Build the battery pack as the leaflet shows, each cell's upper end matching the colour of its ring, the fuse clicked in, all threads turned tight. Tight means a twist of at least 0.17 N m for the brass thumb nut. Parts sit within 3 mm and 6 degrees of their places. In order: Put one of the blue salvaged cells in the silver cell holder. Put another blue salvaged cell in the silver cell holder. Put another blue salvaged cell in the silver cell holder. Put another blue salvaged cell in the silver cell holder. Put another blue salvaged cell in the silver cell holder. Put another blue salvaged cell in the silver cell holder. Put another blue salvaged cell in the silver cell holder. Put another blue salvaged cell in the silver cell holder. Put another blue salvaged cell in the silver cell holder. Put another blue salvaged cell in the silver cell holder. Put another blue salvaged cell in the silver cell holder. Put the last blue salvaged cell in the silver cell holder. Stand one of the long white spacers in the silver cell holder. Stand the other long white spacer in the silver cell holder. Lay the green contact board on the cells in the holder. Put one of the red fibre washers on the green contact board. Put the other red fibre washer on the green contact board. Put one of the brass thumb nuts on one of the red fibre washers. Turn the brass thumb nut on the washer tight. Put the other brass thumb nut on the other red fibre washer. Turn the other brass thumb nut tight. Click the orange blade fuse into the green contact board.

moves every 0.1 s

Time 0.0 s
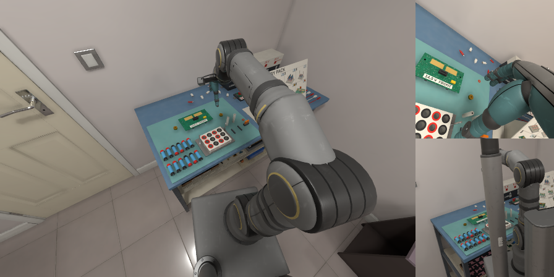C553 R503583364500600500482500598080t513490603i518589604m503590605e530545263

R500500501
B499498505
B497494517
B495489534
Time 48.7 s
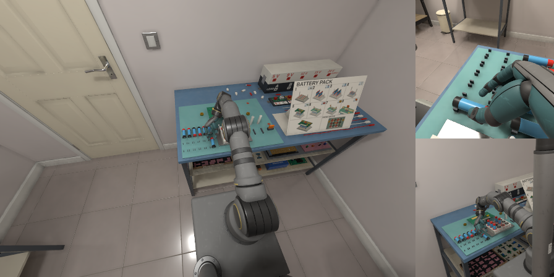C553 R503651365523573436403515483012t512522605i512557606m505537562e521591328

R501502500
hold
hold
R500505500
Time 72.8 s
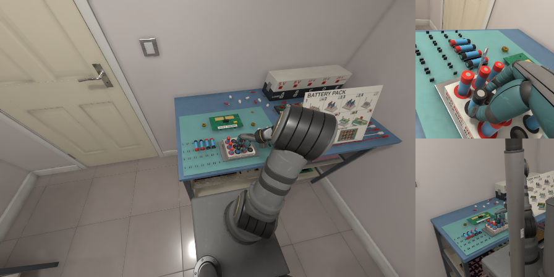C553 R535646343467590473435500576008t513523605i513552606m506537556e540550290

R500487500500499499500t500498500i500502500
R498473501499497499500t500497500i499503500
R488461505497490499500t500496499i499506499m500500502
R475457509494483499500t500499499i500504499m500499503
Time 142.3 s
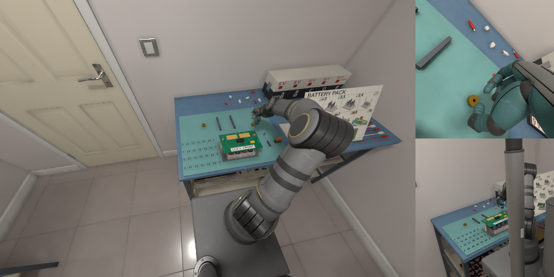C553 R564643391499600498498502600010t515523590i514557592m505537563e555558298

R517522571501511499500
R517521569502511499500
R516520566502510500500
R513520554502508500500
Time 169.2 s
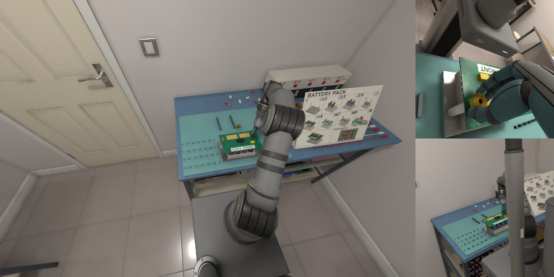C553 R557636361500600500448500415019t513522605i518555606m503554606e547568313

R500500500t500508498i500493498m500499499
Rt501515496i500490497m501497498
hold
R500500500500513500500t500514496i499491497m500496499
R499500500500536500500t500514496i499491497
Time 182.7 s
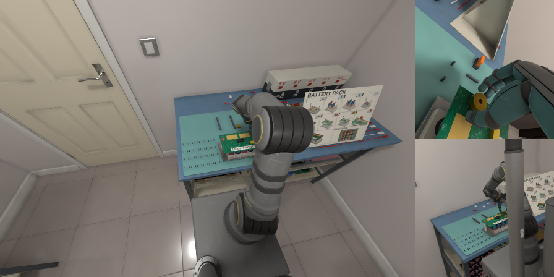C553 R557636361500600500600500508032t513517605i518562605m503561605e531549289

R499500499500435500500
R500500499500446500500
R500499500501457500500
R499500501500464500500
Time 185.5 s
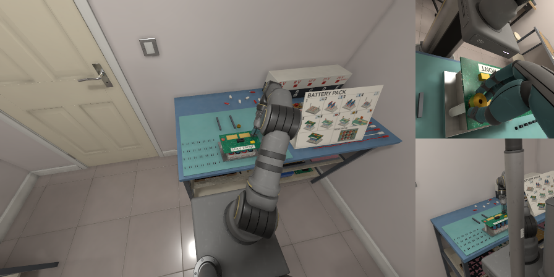C553 R557636361500600500448500415019t513522605i518554606m503554606e545568314

Rt500508498i500494498m500498499
Rt501516496i499491497m500498498
R500500501500504500500t501522493i499487495m500496497
R500500500500524500500t501517495i499489496m500496498
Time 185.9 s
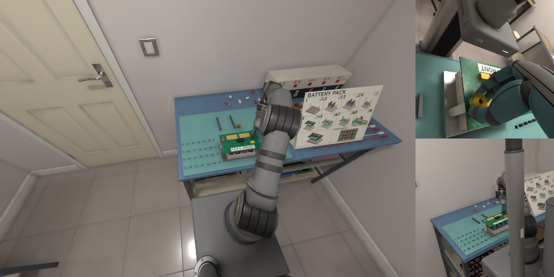C553 R557636361500600500447500415017t513523604i518553606m503553605e545568314

R500500500501547500500
R499500499501563500500t502517495
R499500500500567500500
R499499500500567501500t502515496i500491497
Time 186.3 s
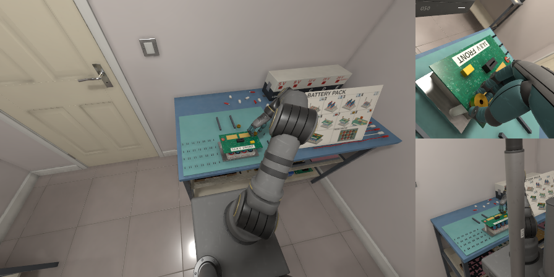C553 R557637361501600500402501480017t513523604i518553605m503553605e548562306

R499499501500567501500
R500499500501567500500
R500500500500567500500t502516495i499490497
R500500500500567500500t502518494i499489496m501495498
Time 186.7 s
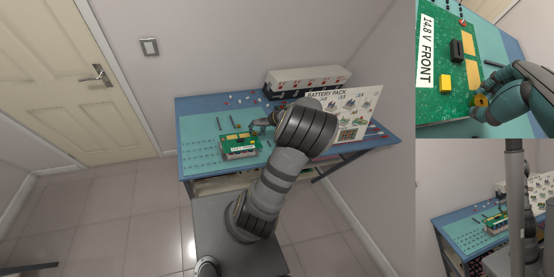C553 R557637361500600500422500563016t512524604i518553605m503553605e543551292

R500500500500565500500t502518494m501494498
R501500500501560500500
R501500500500553500500
R501500500500546500500
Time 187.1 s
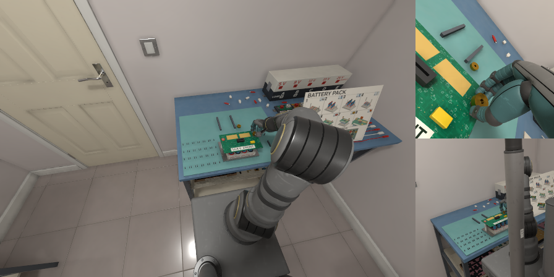C553 R557637361500600500479500598016t512525604i518553605m504555606e535546278

R501500500500536500500
R501500500500527499500t503516495i499487496m500492497
R501500500500521499500
R501500500500520499500
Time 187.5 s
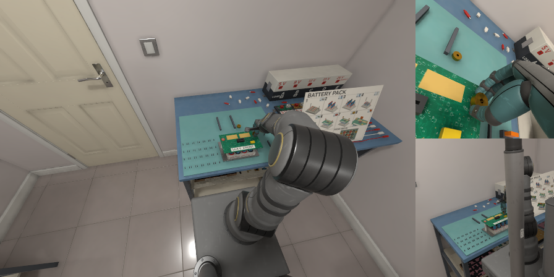C553 R557637361500600500523500597016t513525604i519553606m503555606e533545273

R501500500499520500500
R500500500499520500500
R501500500499523500500
R501500500499528499500
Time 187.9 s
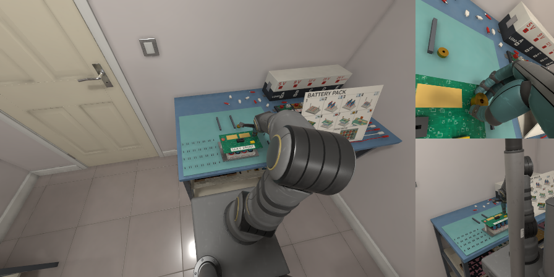C553 R556637361499600500550500587016t513526604i519553606m503555606e532545273

R501500500499532499500
R501500500499534498500t503515495i498486495m500491496
R502500500499542499500
R502500501499554499500
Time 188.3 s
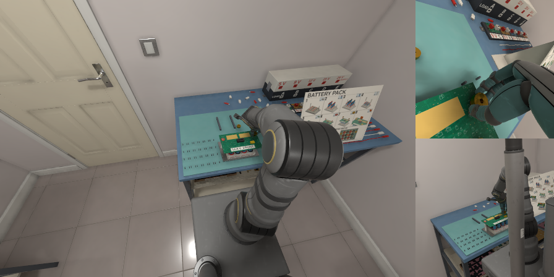C553 R557637361499600501585501553016t514525604i519553606m503554605e531546278

R502500501499563499500
R501500500499567499500
R501500500499567499500
R500500499499567499500
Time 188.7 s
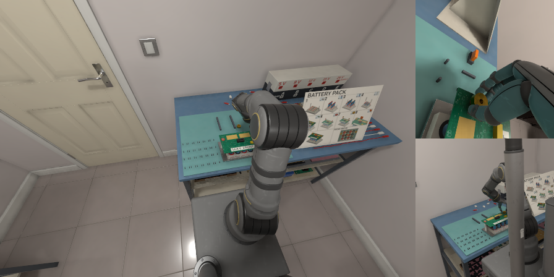C553 R557637361500600501595500470016t514525604i518553605m503553605e531551295

R500500499499567500500
R500500499500567500500
R500500499500567500500
R500500499500566500500
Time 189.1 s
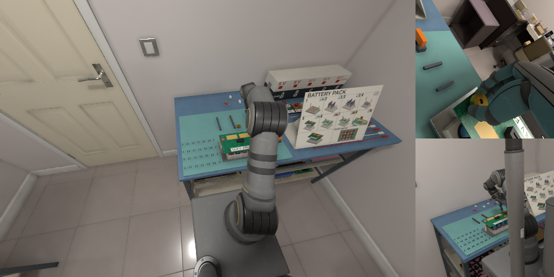C553 R557637361501600500538500407016t515524604i518553605m503553605e533562310

R499499500500549501500t500517495m501494498
R499499500500525501500t499516495i499488496
Rt499512497i499491497m501495498
R499500500500501500500t500514496i499489497
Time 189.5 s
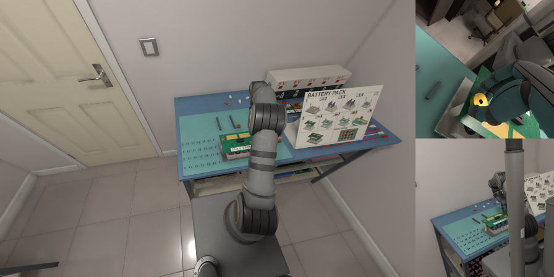C553 R557637361500600500505500400016t514524604i519553605m504553605e536566314

Rt500516495i498488496m500494498
Rt500518494
Rt500512497i499492497m500496498
Rt500503500i501498500m500499500
R499500500500500500500t500499500i501501500m500501500
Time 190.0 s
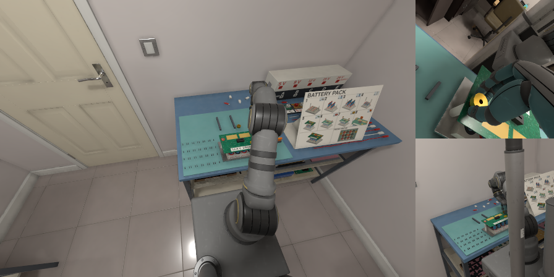C553 R557637361500600500505500400018t514523605i518553606m503554605e536566314

R499500500500499500500t500499500i500501500m500502500
R500500500500491500500t500498500i500502500m500502500
R500500500500469500500t500498500i500502500m501503500
R500499501500449500500t499494500i500508500m500506500
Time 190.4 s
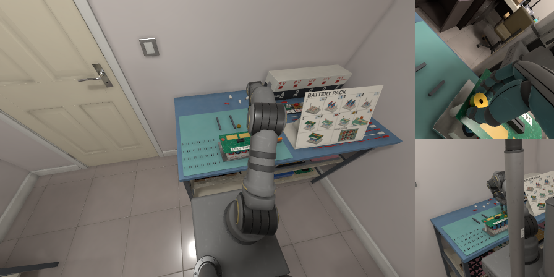C553 R557637361500600500527500404023t514520605i519556606m504557605e535565313

R499499501500436500500i500506500m500505500
R499499501500433500500t499497500e491471465
R500499500500433499500i499501499
R500499500500433499500t499501500
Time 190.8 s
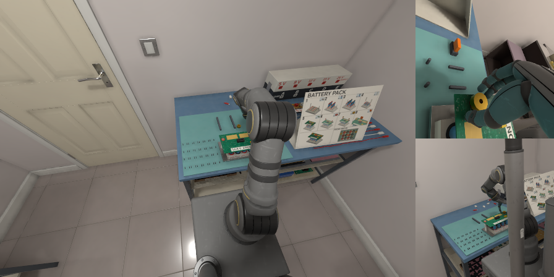C553 R557637361500600500591500458032t513517605i518561605m503561605e531555302

R499499500500433500500
R499500500500433500500
R500500499500434500500
R499500499500437500500
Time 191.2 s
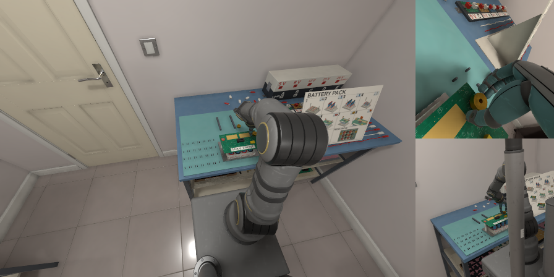C553 R557637361500600500590500543031t513517605i518561605m503561605e531547284

R500499499500448500500
R500500500500459500500
R500500500500465500500
R500500500500468501500
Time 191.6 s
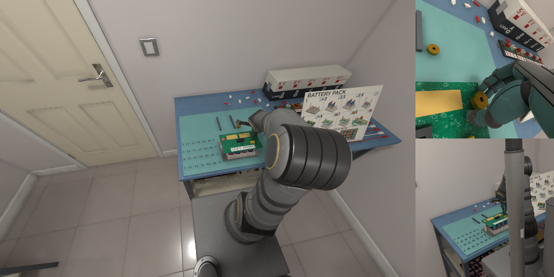C553 R557637360500600499559500581031t513517605i518561605m503561605e532545275

R501499501500472500500
R501500501500476500500
R501500501500478499500
R500500500500479500500
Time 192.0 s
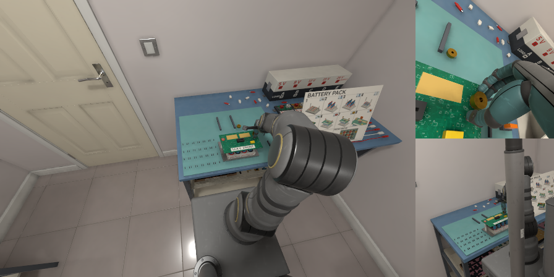C553 R557637360500600500526500596031t513517605i518561605m503561605e532545273

R500500500500479500500
R500500501500479500500
R500500501500471500500
R499499501500460500500
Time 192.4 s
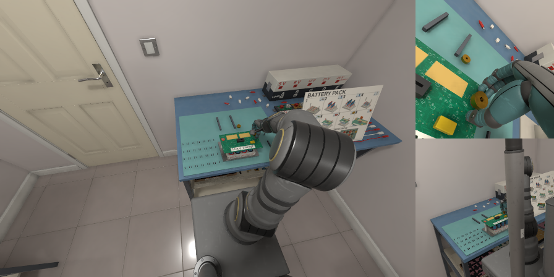C553 R557637360500600499494501600031t513517605i518561605m503561605e534545275

R500499501500450500500
R500499501501442500500
R501500501500437500500
R500501501500434500500
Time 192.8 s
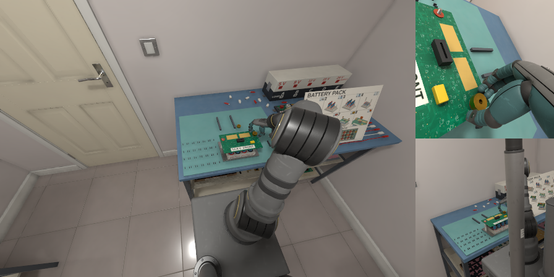C553 R557636361501600500428501569031t513517605i518561605m503561605e539549287

R500501500499433500500
R500500500499433501500
R500500500499433501500
R501500500500433500500
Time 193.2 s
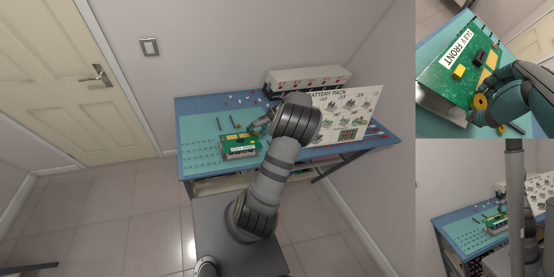C553 R557637360500600500401500488031t513517605i518561605m503561605e546558303

R501500500500433500500t500505500i500498500m500497500
R500499501500433500500t500506500i500496500m500495500
R500499501499439500500t500506500m500495500
R500499501499460500500t500506500i500496501m500495500
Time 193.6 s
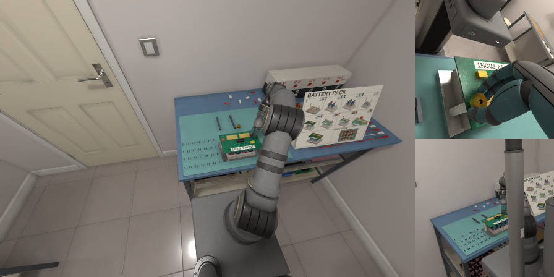C553 R557637361500600500441500419022t513522605i518558605m503556605e546567312

Rt500500499i500496500m500495500
R499500500t500500499i500495500m500495500
Ri500494500m500500499
Rt500503499i500499499m500499499
Rt500510498i500496499m500497499
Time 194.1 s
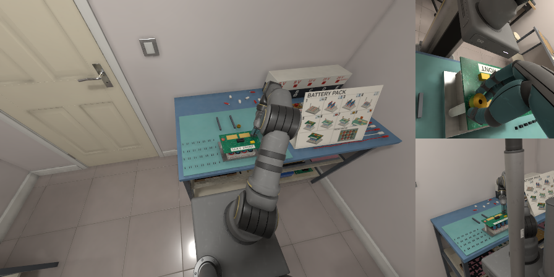C553 R557637361500600500448500415020t513522604i518554605m503554605e545568314

Rt501515496i500493497m500495498
R499500501
Rt501513497
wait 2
R500500500501521500500i499492498
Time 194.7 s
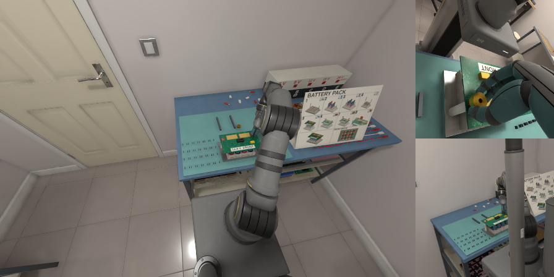C553 R557637361500600500446500416017t513524604i518554605m503553605e545568314

R499500500501543500500
R499500499500557500500t501514496i499491497m501496499
R499500499500559500500
R499500500500560500500t501516495i499491497m500496499
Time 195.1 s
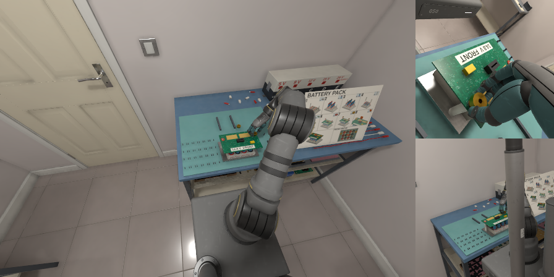C553 R557637361501600500404501471017t513523604i518553605m504552605e547563308

R499500500500560501500t502518494i499490497m500495498
R499500500500560501500
R499500499500559500500
R499500499500559500500
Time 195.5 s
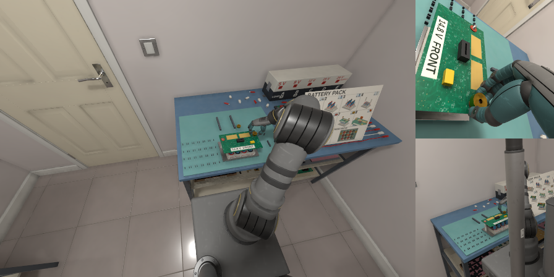C553 R557637361500600500412500547016t512523604i518553605m503552605e544554296

R499500499500559500500
R499500500501560500500
R499500500501556500500
R499499499500538500500
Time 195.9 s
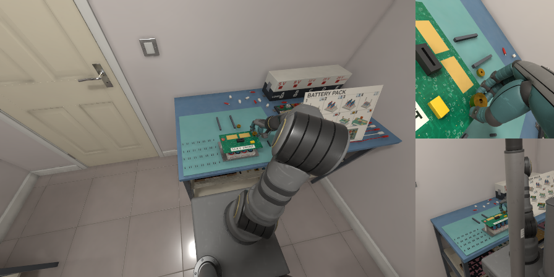C553 R557637361500600500467500594016t512524604i518554605m503553605e537547282

R499499500500517500500
R499500500
Rt505517495m500493498
hold
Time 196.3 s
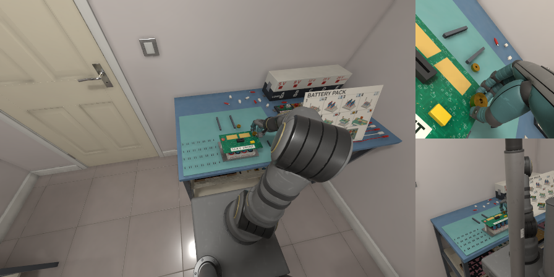C553 R557637361500600500475499597016t512524604i518554605m503553605e536546279

Rt503509498i499494498m500497499
R499500500500500499500t499500500i500499500m501500500
Rt499499500i500501500m501501500
Rt499499500i500501500m500502500
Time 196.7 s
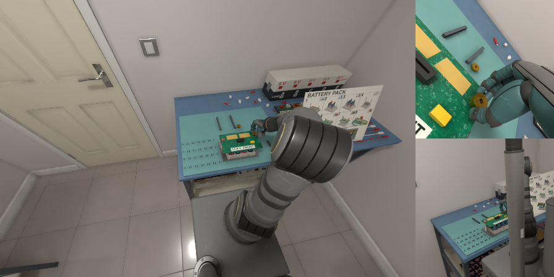C553 R557637361500600501476499597020t511522604i518556606m503554606e536546279

R500500500499486500500t500498500i500502500m500502500
R500499501499466500500t500497500i500503500m500503500
R501499501499449500500t501495500i500505500m500506500
R501499501500441500500t501496500
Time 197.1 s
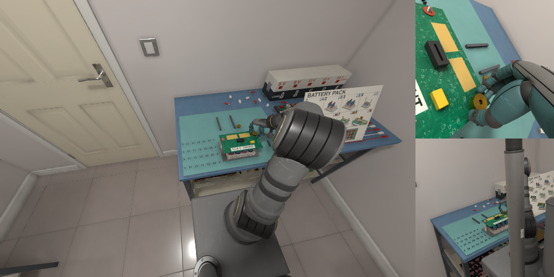C553 R557636361500600500435501576028t511519604i518560605m503559606e539548285

R501500501500439500500t502506500i500494500m500494500
R500500501500439500500t501506500i500494500m500494500
R500500500500452500500t501506500i500494500m500494500
R500500500500473501500t500499500i500494500m500494500
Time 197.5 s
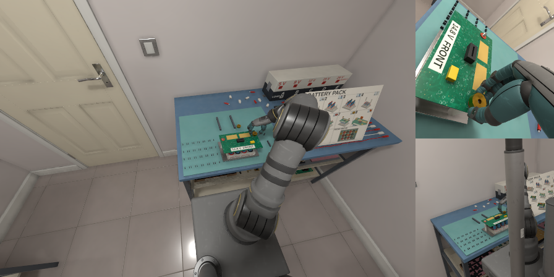C553 R557636361500600501401500517020t513522605i518556606m503554606e546555298

Rt500499500i500498500m500494500
Rt500504499i500496499m500498499
Rt501512497i499493497m501498498
R500500500499504500500t501518495i499489496m501496497
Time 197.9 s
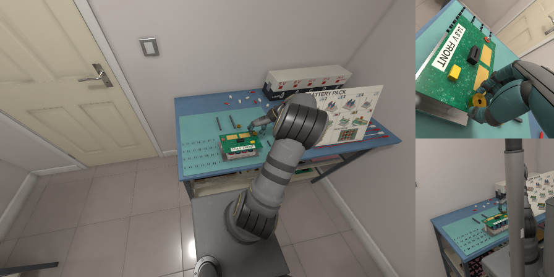C553 R557636361500600500401500513018t513523604i518554606m503553606e547557300

R500500500500521500500t501516495
R500500500500541499500
R500500500500555499500
R500501500500559500500
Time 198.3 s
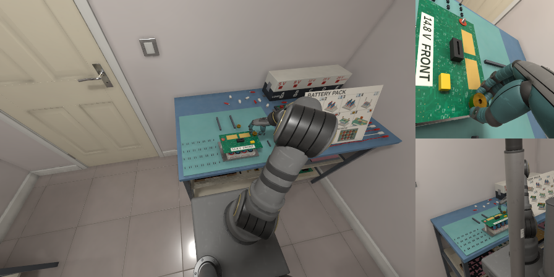C553 R557637361501600500421501561017t511524604i518554605m504552605e543552293

R500501499500559501500t504516495i499489496m500495498
R500501499500558500500t504514496i499490497m500496498
R500501499500552500500t505516496i499489497m500495498
R500501499500546500500t506517495i499488496m500494498
